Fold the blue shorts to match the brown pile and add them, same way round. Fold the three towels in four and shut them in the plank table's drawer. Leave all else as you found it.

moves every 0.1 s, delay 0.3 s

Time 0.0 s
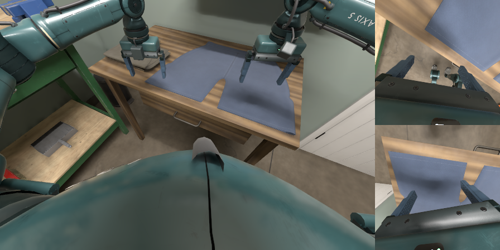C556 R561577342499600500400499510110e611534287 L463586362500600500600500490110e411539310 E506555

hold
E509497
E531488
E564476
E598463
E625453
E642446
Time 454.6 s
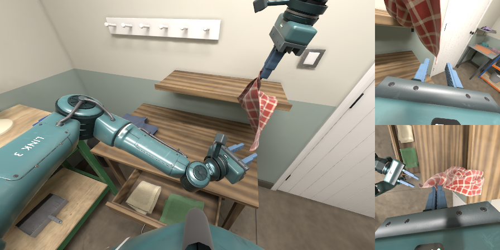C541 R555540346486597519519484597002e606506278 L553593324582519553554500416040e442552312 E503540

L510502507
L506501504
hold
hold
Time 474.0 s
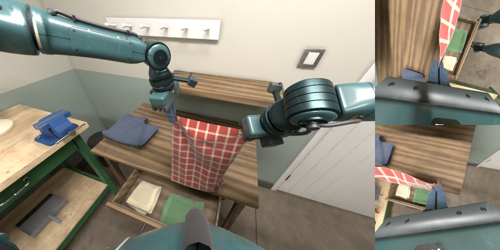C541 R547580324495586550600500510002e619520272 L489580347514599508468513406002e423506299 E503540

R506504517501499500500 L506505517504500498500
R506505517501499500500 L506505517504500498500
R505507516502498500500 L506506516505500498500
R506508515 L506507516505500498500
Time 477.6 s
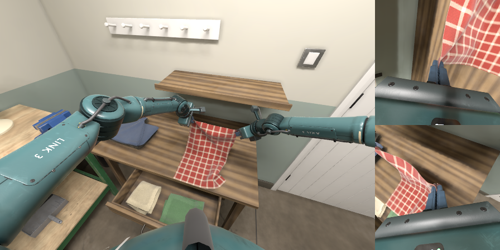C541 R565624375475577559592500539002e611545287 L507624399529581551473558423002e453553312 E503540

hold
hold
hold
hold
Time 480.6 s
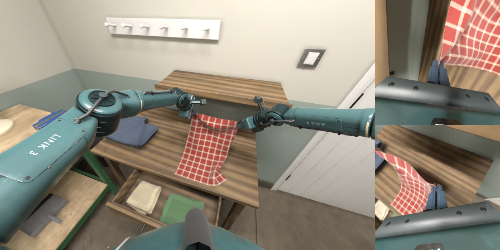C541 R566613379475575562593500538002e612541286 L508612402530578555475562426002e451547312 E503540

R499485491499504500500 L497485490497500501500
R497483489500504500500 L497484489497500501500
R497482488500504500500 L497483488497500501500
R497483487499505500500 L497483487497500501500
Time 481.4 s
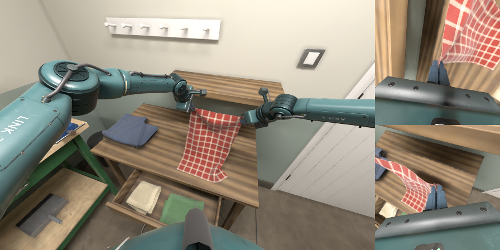C541 R564600370483576563597500526002e617533280 L506599393528583549473555421002e444533312 E503540

R496481481499509500500 L496482481494500502500
R496482480499509500500 L496482479494500502500
R496482479499509500500 L496482477494500502500
R497482477499509500500 L496482476493500502500
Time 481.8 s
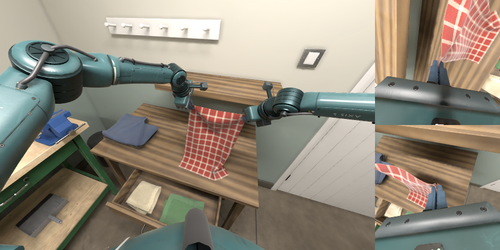C541 R563592362490577563599501516002e619529277 L504592386526587543472549418002e440525310 E503540

R496482477499509500500 L496483476493501503500
R496484478498509500500e498488497 L497485477493500503500e495485493
R496484479498510500500 L497485477494500502500e496485494
R497485479498510500500 L497486478494500502500e495487494
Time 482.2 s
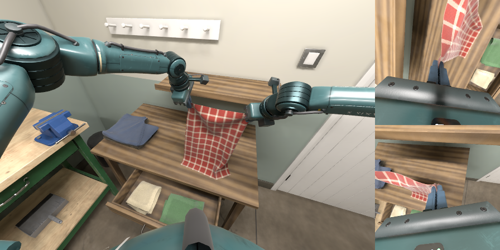C541 R561584353498578563600501503002e620526274 L503584376523591535470541414002e436518308 E503540

R497486479498510500500 L497486479494500502500e495489494
R497488481498509500500 L498488480494500502500e496490495
R497488482498509500500 L498488481495500502500
R498488482498509500500 L498489481495500502500
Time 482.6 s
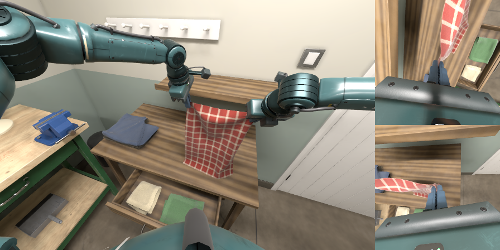C541 R559578344506579560599501489002e619521273 L502578367521594527469532411002e434512305 E503540

R498490482498509500500 L498490482496500502500
R498490484499509501500 L499491483496500501500
R498491485499508501500 L499492484495500501500
R498492486498507500500 L498492485496500501500
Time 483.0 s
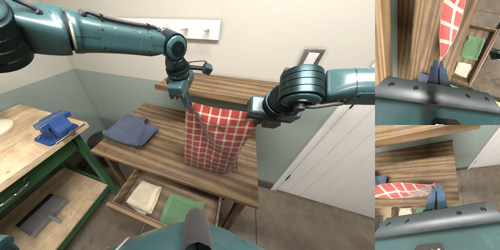C541 R558573336514581557597500476002e617517273 L501573359518596521469526409002e432509303 E503540

R498493487498507500500 L499493486496500502500e500493495
R499494488499506500500 L499494487e501493496
R500495490499505500500 L500495489497500501500e500495497
R500497494499504500500 L500497493
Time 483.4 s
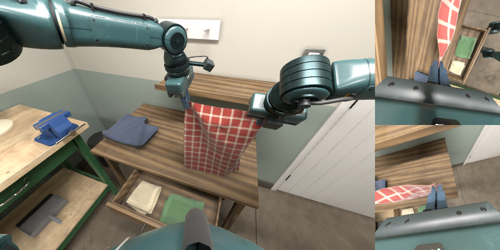C541 R558570330519582553594500465002e616514273 L500570352517597515468520407002e431506301 E503540

R499499498
hold
hold
hold
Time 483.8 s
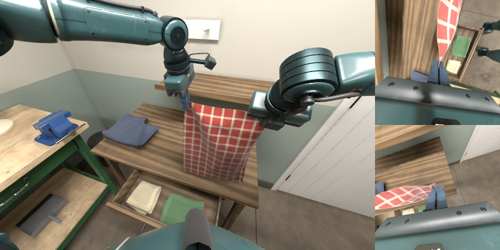C541 R557568327522583551592500460002e615513273 L500568349516598513468518407002e430504300 E503540

hold
hold
hold
hold
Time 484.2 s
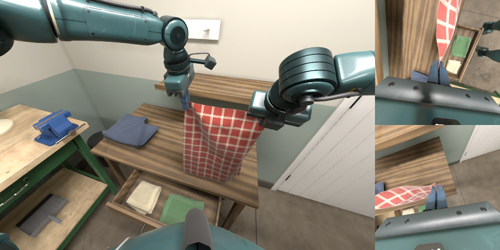C541 R557568327522583551592500460002e615513273 L500568349516598513468518407002e430504300 E503540

hold
hold
hold
hold
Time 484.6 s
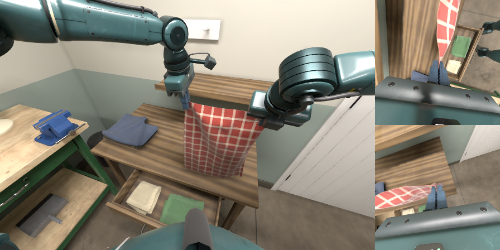C541 R557568327522583551592500460002e615513273 L500568349516598513468518407002e430505300 E503540

hold
hold
hold
hold
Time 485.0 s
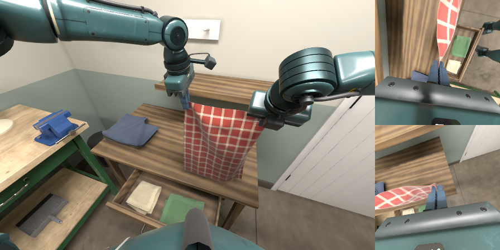C541 R557568327522583551592500460002e615513273 L500568349516598513468518407002e430505300 E503540

hold
hold
hold
hold
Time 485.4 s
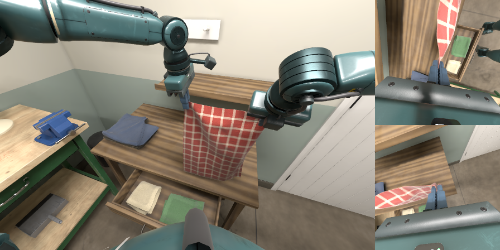C541 R557568327522583551592500460002e615513273 L500568349516598513468518407002e430505300 E503540

hold
hold
hold
hold
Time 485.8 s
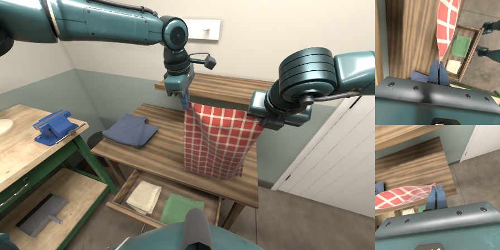C541 R557568327522583551592500460002e615513273 L500568349516598513468518407002e430505300 E503540

hold
hold
hold
hold
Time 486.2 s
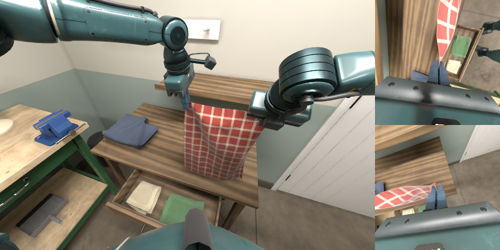C541 R557568327522583551592500460002e615513273 L500568349516598513468518407002e430505300 E503540

hold
hold
hold
hold
B494502500
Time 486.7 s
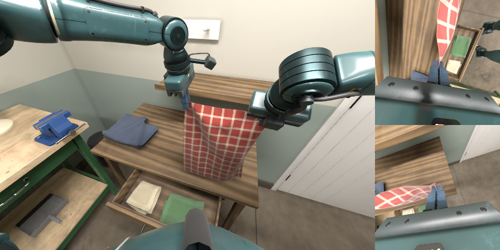C541 R557568327522583551592500460002e615513273 L500568349516598513468518407002e430505300 E503540

B482505500
B469509500
B466510499
R499498498501500500500 B475507499
hold
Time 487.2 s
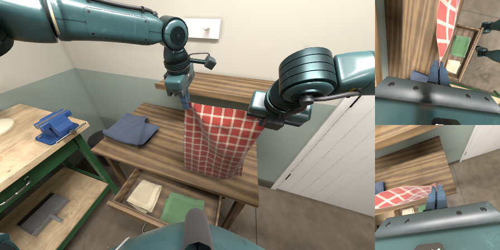C541 R557569327522583551592500460002e613512270 L500569349516598513468517407002e429504297 E503540

R502503505
hold
hold
hold
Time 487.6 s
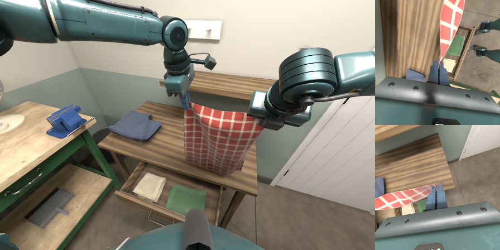C540 R557568327522583552592500461002e615513274 L500568349516598514468518407002e431505301 E503540

hold
hold
hold
hold
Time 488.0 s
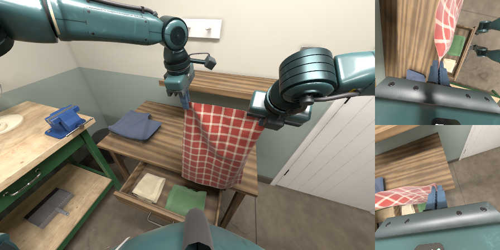C541 R557568327522583552592500461002e615513274 L500568349516598513468518407002e430505301 E503540

hold
hold
hold
hold
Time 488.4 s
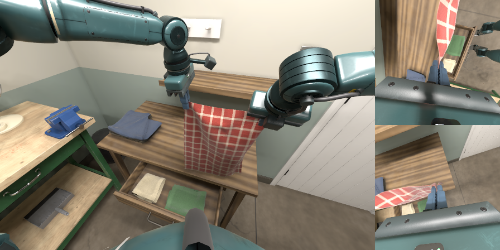C541 R557568327522583552592500461002e615513273 L500568349516598513468518407002e430505300 E503540

hold
hold
hold
hold
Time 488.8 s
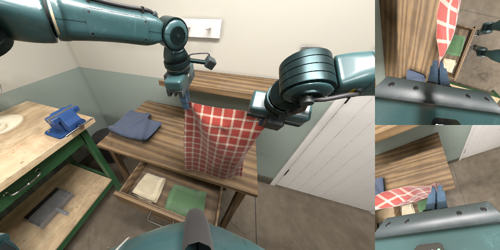C541 R557568327522583552592500461002e615513273 L500568349516598513468518407002e430505300 E503540

hold
hold
hold
hold
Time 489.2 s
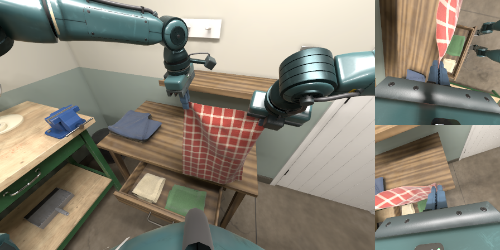C541 R557568327522583552592500461002e615513273 L500568349516598513468518407002e430505300 E503540

hold
hold
hold
hold
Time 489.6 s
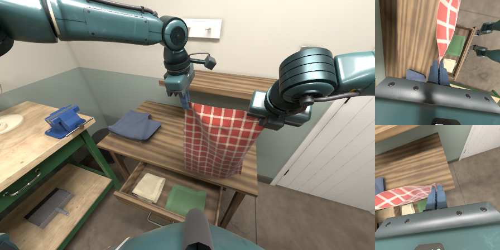C541 R557568327522583552592500461002e615513273 L500568349516598513468518407002e430505300 E503540

hold
hold
R500501497499500500500 L500501497
R500501494498500501500 L500501494499500501500
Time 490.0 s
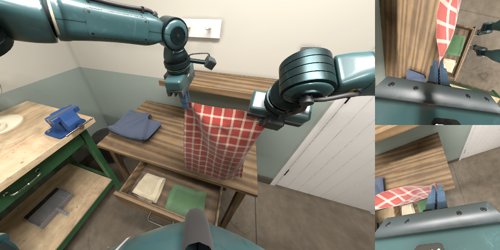C541 R557568327522583552592500461002e615513273 L500568349516598513468518407002e430505300 E503540

R501501493498499501500 L500502493498500501500
R501502493498499501500 L501502492
R501502493497500501500 L500503492497500501500
R500502492497500501500 L500502492
